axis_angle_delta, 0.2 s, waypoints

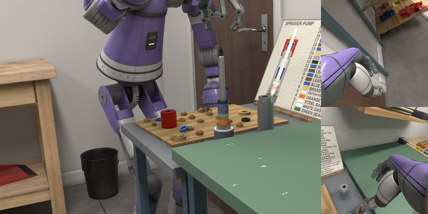R 657 -246 1081, -8 31 -95, 96 29 2, 53, tips 15 9 125, 24 78 126, 6 78 125, -10 40 65. L 197 276 435, 0 0 -100, -100 1 0, 34, tips 15 -22 124, 21 -72 125, 4 -71 126, -12 -72 122. Base. Camera 1365 -990 1121, -78 59 -22, 62 78 -7

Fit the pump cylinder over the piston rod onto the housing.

right position: 0.6 6.6 -6.7; rotation: -0.56 -0.26 0.79 14.5; gripper: 4.7; thumb: 0.0 0.7 -0.1; index: 0.0 -0.2 -0.1; middle: 0.0 -0.2 0.0; ring: 0.0 0.0 -0.1
left position: 0.0 0.0 0.0; rotation: -0.25 0.29 0.92 0.4; gripper: 3.4; thumb: 0.0 0.0 0.0; index: 0.0 0.1 0.0; middle: 0.0 0.0 0.0; ring: 0.0 -0.1 0.0
base: 0.0 0.0 0.0
